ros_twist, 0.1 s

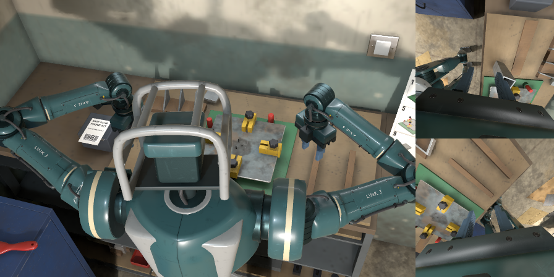R 364 -268 222, 0 0 -100, -70 -71 0, 44. L 366 265 221, 0 0 -100, 96 -27 0, 48. Base. Camera -502 -213 1280, 63 18 -76, 17 -98 -9

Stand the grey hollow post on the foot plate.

right_twist: {linear: {x: 0.000, y: 0.000, z: 0.000}, angular: {x: 0.00, y: 0.00, z: 0.00}}
right_gripper: {position: 0.044}
left_twist: {linear: {x: 0.000, y: 0.000, z: 0.000}, angular: {x: 0.00, y: 0.00, z: 0.00}}
left_gripper: {position: 0.048}
cmd_vel: {linear: {x: 0.008, y: 0.037}, angular: {z: -0.55}}
